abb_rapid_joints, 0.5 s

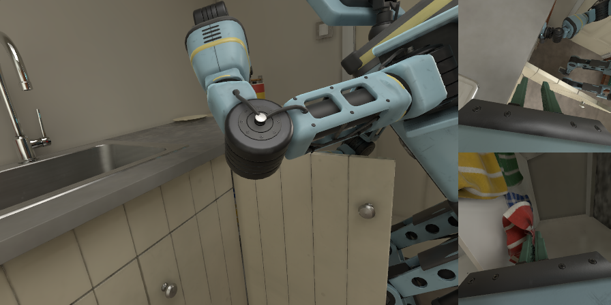R joints 58 20 -60 88 -46 -56 -3, 616 -110 636, 97 -3 -25, 25 -1 97, 4. L joints 103 51 -30 110 105 -109 -20, 470 254 1014, 9 -46 -88, -98 -18 0, 28. Torso joints 300. Base. Camera 133 819 1064, 54 -80 -26, -84 -53 -12
T_ROB_R: MoveAbsJ [57.5,19.7,-60.3,87.9,-46.0,-55.5,-2.9], vmax, fine, tool0;
T_ROB_R: g_MoveTo 4.0;
T_ROB_L: MoveAbsJ [103.2,51.4,-30.1,110.0,104.7,-109.2,-20.2], vmax, fine, tool0;
T_ROB_L: g_MoveTo 28.3;
Set_torso [299.8];
Set_base [0.0,0.0,0.0];

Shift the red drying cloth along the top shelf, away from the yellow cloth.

T_ROB_R: MoveAbsJ [54.4,18.6,-61.3,84.5,-52.1,-54.7,2.5], vmax, fine, tool0;
T_ROB_R: g_MoveTo 0.0;
Set_base [0.1,0.0,0.0];
